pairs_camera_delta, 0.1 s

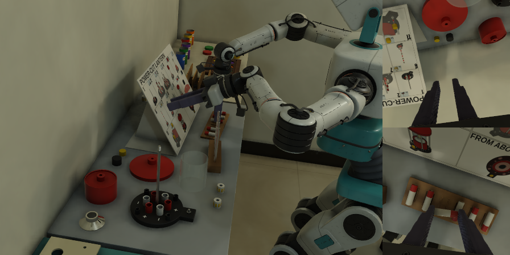R 102 -48 1702, -7 88 48, 3 -48 88, 49. L -54 -73 1335, -89 25 39, -25 45 -86, 27. Base. Camera 819, 7 -88 -48

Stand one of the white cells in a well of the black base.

R: position x=-2 y=+0 z=-2 rotation rx=-1.8 ry=+21.0 rz=+11.5 grip=-10 | L: position x=+0 y=+0 z=+0 | base forward=+0 left=+0 turn_left=+0.0
